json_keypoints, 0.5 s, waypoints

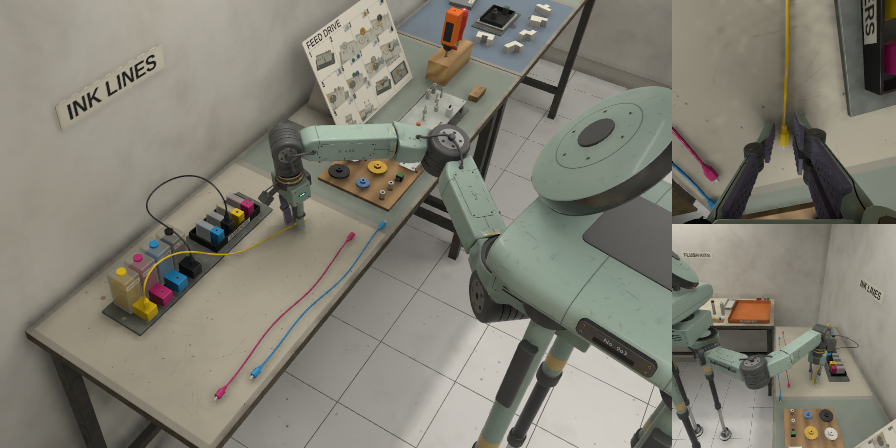R 754 52 26, -2 -14 -99, 99 -15 0, 21. Base. Camera -79 922 1192, 45 -56 -70, -74 -67 6
{"arm": {"points": [756.2, 69.1, 144.7, 733.5, 54.8, 25.9, 774.5, 48.7, 26.0]}, "base": [0.0, 0.0, 0.000]}

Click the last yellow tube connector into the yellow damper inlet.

{"arm": {"points": [755.4, 68.3, 138.8, 743.9, 53.3, 19.9, 764.1, 50.3, 20.0]}, "base": [0.4, 0.0, 0.000]}
